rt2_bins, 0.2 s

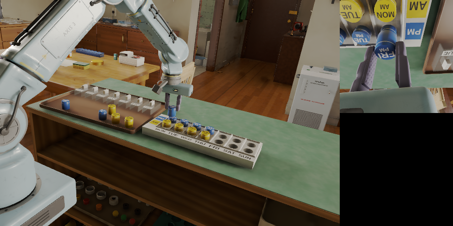R 606 -142 94, 0 0 -100, -18 98 0, 29. Base. Camera -247 -546 469, 83 39 -39, 45 -89 8

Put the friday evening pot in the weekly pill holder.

0 130 91 128 128 128 119 166 128 128 128
